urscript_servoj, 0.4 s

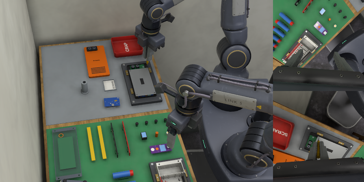R joints 5 8 14 112 -24 66 162, 375 -222 92, 0 0 -100, -61 79 0, 7. L joints -30 -4 -6 114 -19 79 -14, 310 180 156, 0 0 -100, -68 -73 0, 88. Torso joints 398. Base. Camera 512 827 1069, -7 -67 -74, -100 5 4
servoj([0.0820, 0.1336, 0.2475, 1.9462, -0.4162, 1.1588, 2.8321]) # right
rq_move(238) # right
servoj([-0.5190, -0.0657, -0.1079, 1.9877, -0.3353, 1.3738, -0.2476]) # left
rq_move(51) # left
set_torso([0.398])
set_base([0.000, 0.000, 0.0000])

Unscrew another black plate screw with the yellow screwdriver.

servoj([0.1174, 0.1427, 0.2818, 1.9573, -0.4268, 1.1424, 2.3524]) # right
rq_move(245) # right
